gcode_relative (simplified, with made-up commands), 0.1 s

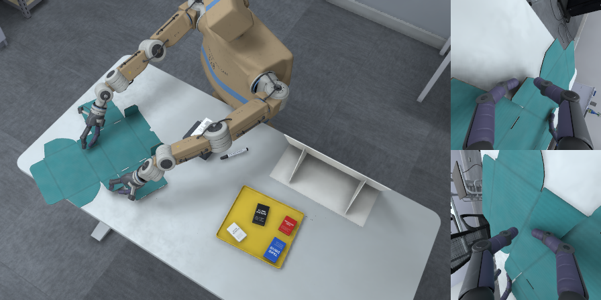R 721 -58 36, 60 31 -74, -66 -34 -67, 22, tips 0 -21 147, 0 17 146. L 713 189 31, 55 -38 -74, 61 -42 67, 25, tips 0 21 146, 0 -20 147. Base. Camera 850 1020 1602, -33 -41 -85, -83 55 5

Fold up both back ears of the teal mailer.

T1 G91 G1 X0.0 Y0.0 Z0.0 A0.0 B0.0 C0.0 S39.5
T1 M100 (index) 0.0 1.1 0.1
T2 G91 G1 X-0.2 Y-6.6 Z0.7 A0.0 B0.0 C0.0 S25.3
